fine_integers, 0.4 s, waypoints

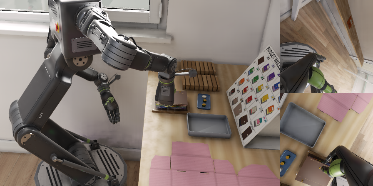R 318 -365 858, 50 60 -63, -37 -51 -78, 0, tips 15 36 125, 16 58 126, 7 44 72, -10 41 64, -21 40 59. L 175 -23 607, -40 -91 -8, -52 16 84, 96, tips 15 12 123, 21 -106 124, 4 -106 125, -13 -107 122, -28 -104 102. Base. Camera -338 -1427 1616, 37 78 -51, 91 -41 3
31843,-36474,85767,-21557,7293,-3862,0,1466,3584,12479,1579,5791,12552,665,4359,7230,-978,4101,6408,-2128,3962,5852,17455,-2339,60741,14556,-7779,1233,9600,1502,1197,12309,2111,-10565,12424,399,-10619,12530,-1255,-10691,12154,-2815,-10436,10223,0,0,0

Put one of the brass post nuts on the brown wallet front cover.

35500,-35175,87878,-25479,4223,-2769,56,1463,3596,12479,1562,5736,12542,665,4359,7430,-979,4009,6561,-2128,3862,5952,17474,-2340,60735,14555,-7767,1223,9600,1502,1196,12309,2111,-10564,12424,399,-10617,12530,-1256,-10692,12153,-2816,-10435,10223,15,13,0
